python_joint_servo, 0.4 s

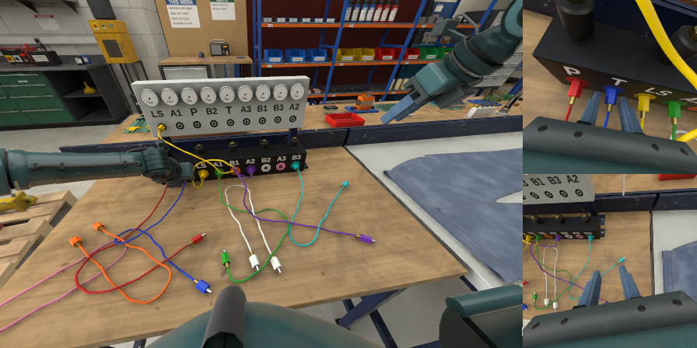R joints 116 78 -83 107 96 -89 16, 459 -372 301, 51 13 -85, 25 -97 1, 32. L joints 100 36 -120 92 55 -47 78, 627 190 42, 64 -1 -77, 1 -100 2, 32. Torso joints 333. Base. Camera 114 -13 451, 77 -11 -63, -15 -99 0
right.servo_j([2.018, 1.355, -1.442, 1.867, 1.672, -1.548, 0.288])
right.gripper.move(0.032)
left.servo_j([1.746, 0.626, -2.100, 1.603, 0.960, -0.819, 1.360])
left.gripper.move(0.032)
torso.move(0.333)
base.move(0.000, 0.000, 0.000)

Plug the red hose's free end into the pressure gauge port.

left.servo_j([1.782, 0.657, -2.092, 1.672, 0.967, -0.859, 1.367])
left.gripper.move(0.027)
